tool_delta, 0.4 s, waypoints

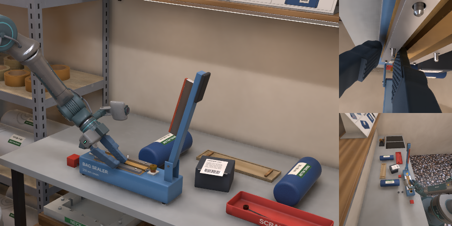R -127 762 1602, 71 63 -30, 51 -18 84, 20. Base. Camera 854, 1 34 94, 100 -4 0

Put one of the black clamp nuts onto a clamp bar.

R495503496500500500501 B500500500
